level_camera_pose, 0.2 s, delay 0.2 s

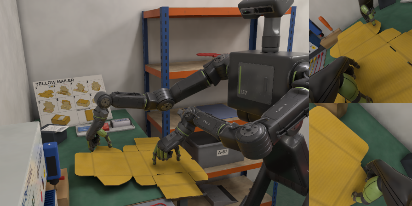R -244 517 1128, 38 92 11, -89 39 -24, 34, tips 15 13 124, 15 81 125, 6 44 74, -10 40 66, -21 39 60. L 34 531 1035, -4 99 14, 96 0 27, 62, tips 15 7 123, 15 -96 125, 6 -43 74, -10 -40 66, -21 -39 60. Base. Camera 556, -1 27 96, 100 3 0
R439629532538592511411539476034t500500500i500500500m500500500r500500500l500500500 L509633509496599514596500527062t500500500i500500500m500500500r500500500l500500500 B500500500

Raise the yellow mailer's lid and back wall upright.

R439629532538592511411539476033i500499500m499500500l501500500 L512632512501599514596496527065t500501501i500495500r499500500
